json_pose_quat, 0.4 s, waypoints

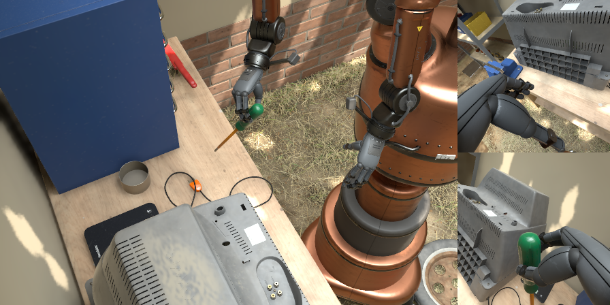R 274 -420 385, 44 29 -85, 85 -43 30, 19, tips 15 24 104, 21 55 104, 8 57 106, -9 37 46. L 294 -170 318, -7 -44 -90, -94 -26 20, 81, tips 13 10 103, 18 -89 104, 3 -89 105, -11 -90 102. Camera 1044 -200 1384, -53 -20 -82, -33 94 -1
{"right": {"position": [0.274, -0.420, 0.385], "rotation": [0.004, 0.799, 0.535, 0.273], "gripper": 0.019, "thumb": [0.015, 0.024, 0.104], "index": [0.021, 0.055, 0.104], "middle": [0.008, 0.057, 0.106], "ring": [-0.009, 0.037, 0.046]}, "left": {"position": [0.294, -0.170, 0.318], "rotation": [0.203, 0.787, -0.572, 0.105], "gripper": 0.081, "thumb": [0.013, 0.010, 0.103], "index": [0.018, -0.089, 0.104], "middle": [0.003, -0.089, 0.105], "ring": [-0.011, -0.090, 0.102]}}

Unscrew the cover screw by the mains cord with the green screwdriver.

{"right": {"position": [0.316, -0.414, 0.385], "rotation": [-0.032, 0.839, 0.436, 0.324], "gripper": 0.004, "thumb": [0.016, 0.049, 0.095], "index": [0.020, 0.051, 0.103], "middle": [0.004, 0.035, 0.094], "ring": [-0.009, 0.036, 0.047]}, "left": {"position": [0.290, -0.171, 0.310], "rotation": [0.209, 0.789, -0.568, 0.106]}}
